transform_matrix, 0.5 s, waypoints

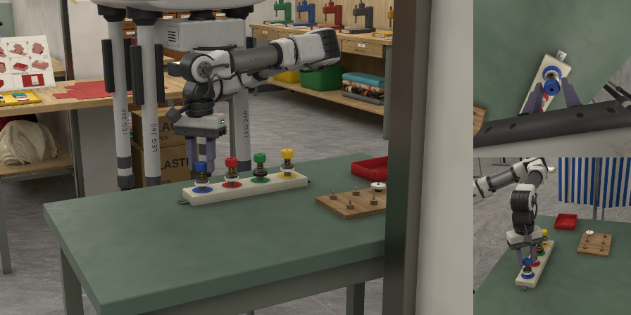R 594 -223 82, 0 0 -100, -81 -58 0, 36. Base. Camera 1895 -847 500, -84 46 -27, 49 87 -3
matrix: 0.582 -0.813 0.004 0.594 -0.813 -0.582 -0.003 -0.223 0.005 -0.002 -1.000 0.082; gripper: 0.036
base: 0.000 0.000 0.000

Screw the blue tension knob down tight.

matrix: 0.985 0.172 0.004 0.594 0.172 -0.985 -0.002 -0.223 0.004 0.003 -1.000 0.082
